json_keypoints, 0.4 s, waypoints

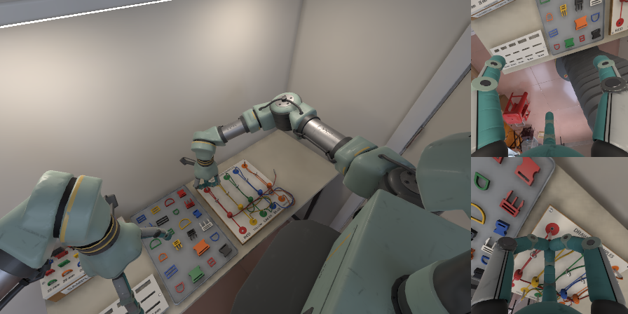R 574 -181 824, 7 3 -100, -12 -99 -4, 0, tips 0 -9 133, 8 4 132, -5 3 134. L 405 172 1070, 0 0 -100, 0 -100 0, 142, tips 0 82 147, 71 -41 147, -71 -41 147. Base. Camera 159 149 1537, 43 -54 -73, -78 -62 -1
{"right": {"points": [565.9, -184.5, 943.5, 575.2, -171.1, 824.2, 572.7, -191.0, 823.4], "thumb": [0.0, -9.1, 133.3], "index": [7.7, 3.9, 132.0], "middle": [-4.7, 3.0, 133.7]}, "left": {"points": [405.1, 171.8, 1190.3, 404.9, 90.8, 1070.3, 404.9, 252.9, 1070.4], "thumb": [0.0, 82.0, 146.6], "index": [71.1, -41.1, 146.5], "middle": [-71.1, -41.0, 146.5]}, "base": [0.0, 0.0, 0.000]}

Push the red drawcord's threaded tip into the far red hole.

{"right": {"points": [544.6, -198.2, 930.5, 575.2, -176.2, 816.2, 573.1, -195.9, 813.5], "thumb": [0.0, -4.1, 130.3], "index": [3.7, 1.9, 129.0], "middle": [1.3, -1.0, 128.7]}, "left": {"points": [405.0, 171.4, 1190.5, 404.6, 90.5, 1070.4, 404.6, 252.6, 1070.5]}}
